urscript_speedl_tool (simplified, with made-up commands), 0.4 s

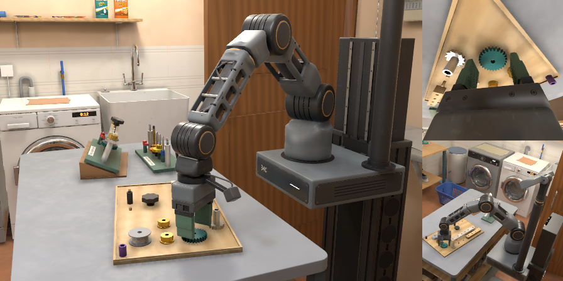R -36 402 862, 0 100 0, -47 0 -88, 63. Base. Camera 439, 0 24 97, 100 0 0

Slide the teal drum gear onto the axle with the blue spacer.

speedl(in_tool([0.000, 0.000, 0.032, 0.00, 0.00, 0.00]), a=5)
rq_move(85)
set_base([0.000, 0.000, 0.000])
